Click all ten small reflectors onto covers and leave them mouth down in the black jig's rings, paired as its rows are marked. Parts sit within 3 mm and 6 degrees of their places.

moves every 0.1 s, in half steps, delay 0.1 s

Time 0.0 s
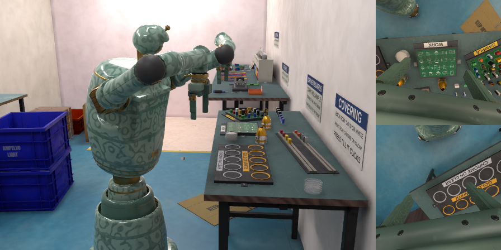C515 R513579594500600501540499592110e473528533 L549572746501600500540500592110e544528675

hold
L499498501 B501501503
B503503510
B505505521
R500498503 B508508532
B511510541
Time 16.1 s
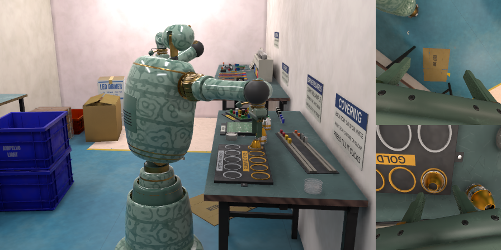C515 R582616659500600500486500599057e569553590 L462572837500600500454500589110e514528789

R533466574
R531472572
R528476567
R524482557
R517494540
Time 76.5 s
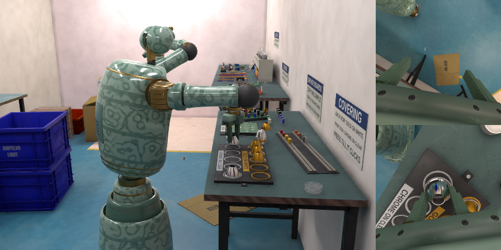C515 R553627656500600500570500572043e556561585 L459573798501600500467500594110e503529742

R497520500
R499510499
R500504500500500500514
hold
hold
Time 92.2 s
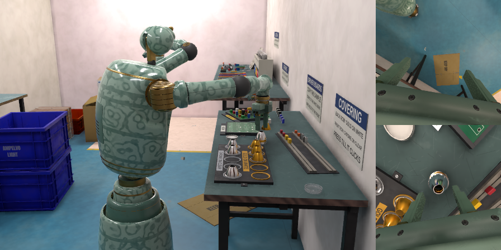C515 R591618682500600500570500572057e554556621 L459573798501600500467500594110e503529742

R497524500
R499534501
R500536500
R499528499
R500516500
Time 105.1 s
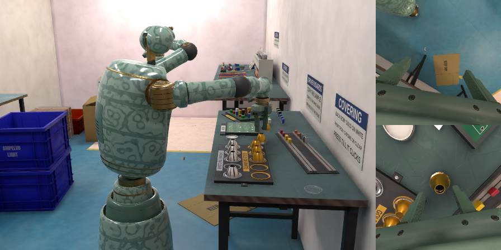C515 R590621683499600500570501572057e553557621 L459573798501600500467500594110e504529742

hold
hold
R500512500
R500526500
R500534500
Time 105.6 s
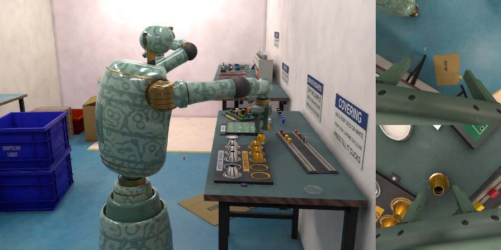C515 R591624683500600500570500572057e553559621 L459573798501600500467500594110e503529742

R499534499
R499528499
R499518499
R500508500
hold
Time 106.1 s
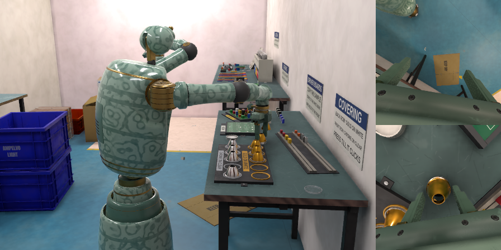C515 R591630683500600500570500572057e553563622 L459573798501600500467500594110e503529742

hold
R499500499500500500481
hold
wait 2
R499496499500500500492
R499484499
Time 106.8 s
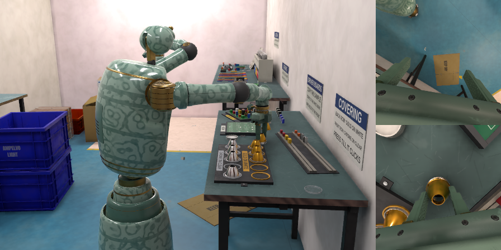C515 R591630683500600500570500572043e553563622 L459573798501600500467500594110e503529742

R500466500
R500452500
R493448502
R472452512500498500500
R444460525500494500500
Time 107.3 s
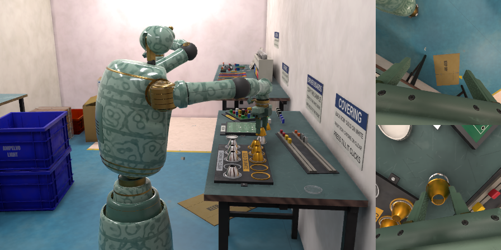C515 R589620683500600500570500572043e554555620 L459573798501600500467500594110e503529742

R424474536500492500500
R414488540500492500500
R410500542500494500500
R411510540500494500500
R425522534500494503500
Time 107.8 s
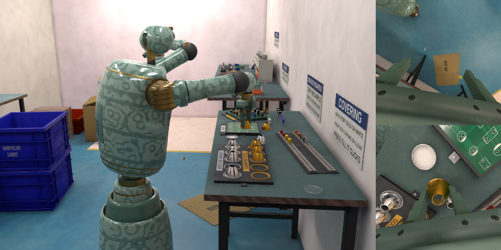C515 R568616693501600500565499576043e552552624 L459573798500600500467500594110e503529742

R444532525500492503500
R467534516501492501500
R485530505501494499500
R494516500500496500500
R497504500
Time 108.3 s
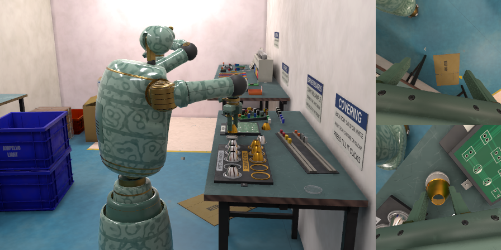C515 R557624698500600500560500580043e551557627 L459573798501600500467500594110e504529742

hold
hold
R499512499
R499526499
R497524500
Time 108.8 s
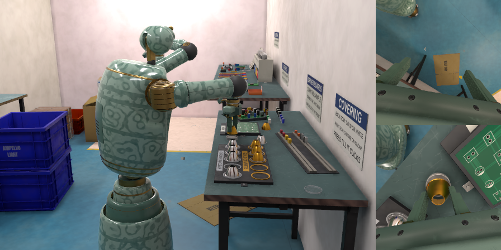C515 R557626698500600500560500580043e551559627 L459573798501600500467500594110e503529742

R500516500
R500508500
R499504499
R499504499
R500506500
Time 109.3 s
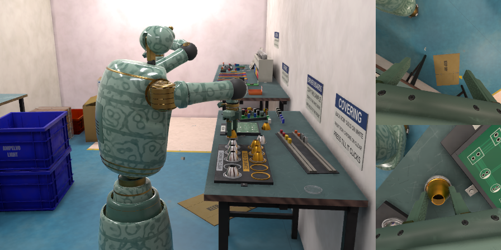C515 R557630698500600500560500580043e551560628 L459573798501600500467500594110e503529742

R500506500
R499508499
R499512499
R499518499
R499522499
R499528499
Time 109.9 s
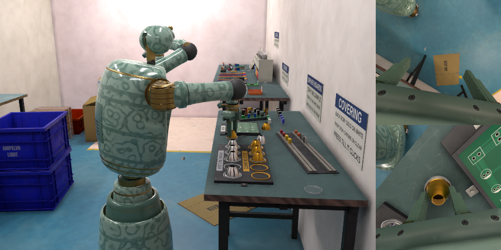C515 R557631698500600500560500580043e551561628 L459572798501600500467500594110e504529742

R499532499
R499534499
R499536499
hold
hold
R499518499
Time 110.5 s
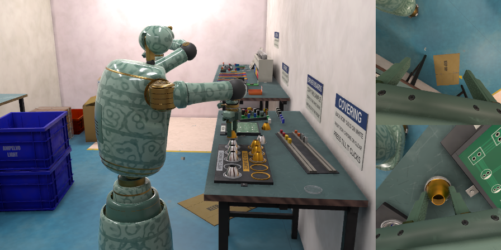C515 R557631698501600500560500580043e551561628 L458572797501600500467500594110e504529742

R499496499
R499468499e503486494
R500440494
R503432467
R507440436
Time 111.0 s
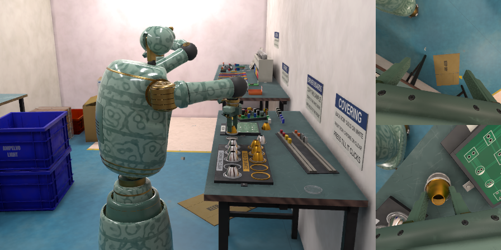C515 R557621695500600500560500580043e552555624 L459572798501600500467500594110e503528742

R511462412
R513482398
R513494395
R513498392
R513500392
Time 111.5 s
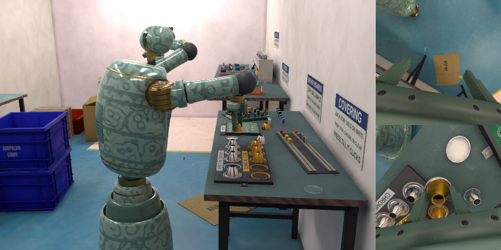C515 R561615669501600500560499580043e557550597 L459573798501600500467500594110e503529742

R513500395
R513500395499500501500
R513500395
R511500393
R511500393
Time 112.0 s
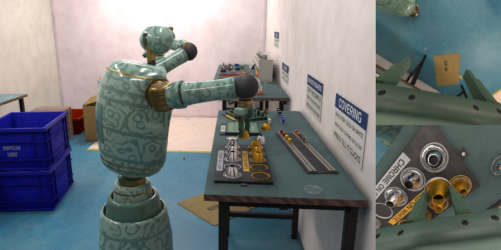C515 R565615641501600501560499580043e552549570 L459573798501600500467500594110e503529742

R513500395
R513500395
R513500395
R513502392
R513506395499500501500
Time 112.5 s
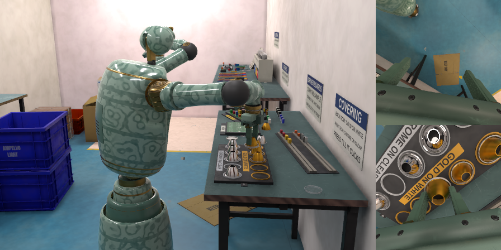C515 R569615612501600501560499580043e538551547 L459573798501600500467500594110e503529742

R511512399
R509524413
R509532432
R505534456
R502530480
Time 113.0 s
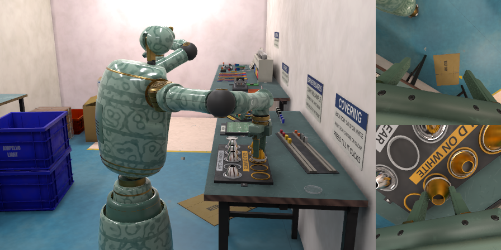C515 R572622592500600500560500580043e527556535 L459572798501600500467500594110e503529742

R500518494
hold
hold
R497512500
R499526501
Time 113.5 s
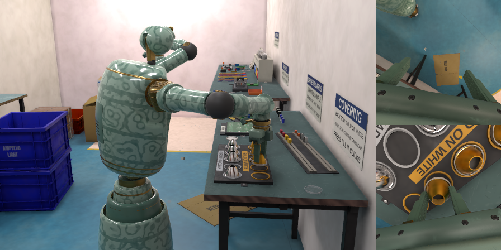C515 R572625591500600500560500580043e527557535 L459573798501600500467500594110e503529742

R499524501
R499516501
R497508500
R499504499500500500514
hold
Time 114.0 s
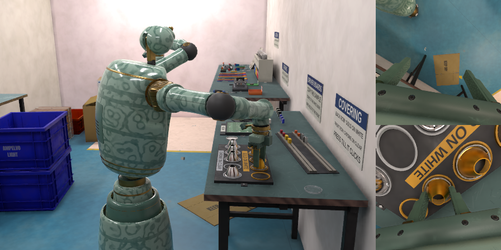C515 R572630591500600500560500580057e528558536 L459573798501600500467500594110e503529742

R500500500
hold
R500496500
R500486500
R500472500
R499462499
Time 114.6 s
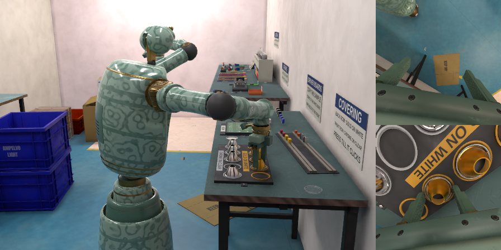C515 R572628591500600500560500580057e527558536 L459573798501600500467500594110e503529742

R500458506
R507462534500498500500
R514470565
R519482591500496500500
R521492604500496500500e568476576
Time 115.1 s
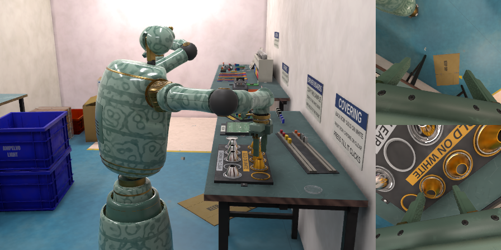C515 R574618601500600500559500581057e536554543 L459573798501600500467500594110e504529742

R521498607500496500500
R523500608501496499500
R524502609501496499500
R524502609501496499500
R523500611501496499500
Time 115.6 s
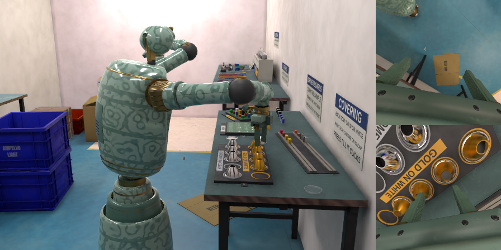C515 R580618630500600499556501583057e551551569 L459573798501600500467500594110e504529742

R523500608501496499500
R523500608501496499500
R524502609501496499500
R526502611501496499500
R524504607501496499500
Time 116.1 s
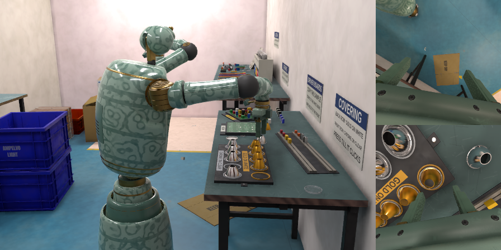C515 R586618661499600500552501585057e557552599 L459573798501600500467500594110e504529742

R521510595
R517514576500496497500
R512518552
R510520531501496499500
R505514513
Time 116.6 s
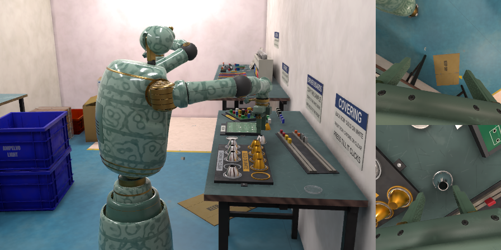C515 R590622682499600499550501587057e554557621 L459573798501600500467500594110e504529742

hold
hold
hold
hold
R501510499
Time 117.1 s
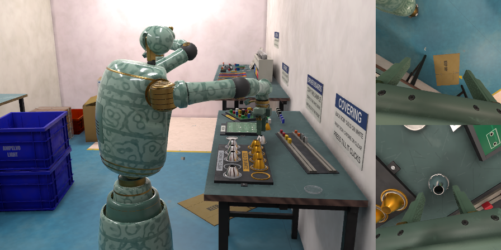C515 R590623683500600500549500587057e553558621 L459573798501600500467500594110e503529742

R501524499
R501534499
R499536499
R497526500
R499516499
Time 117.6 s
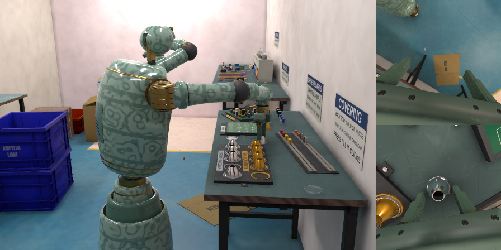C515 R591631682500600500549500587057e553563622 L459573798501600500467500594110e503529742

R500508500
hold
hold
R499500499500500500480
hold
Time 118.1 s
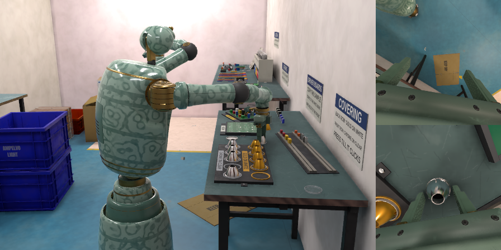C515 R591633682500600500549500587049e553563622 L459573798501600500467500594110e503529742

hold
hold
R500498500
R500488500500500500494
R497476500
R497464500
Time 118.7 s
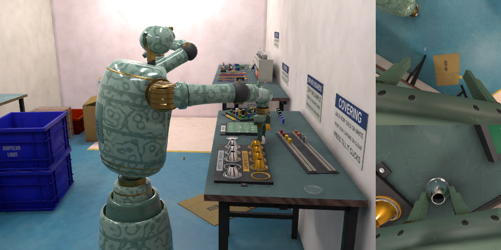C515 R591631683500600500549500587042e553562622 L459573798500600500467500594110e503529742

R500458497
R502450480500502500500
R506442462500504500500
R507452433500508500500
R509468408500510500500
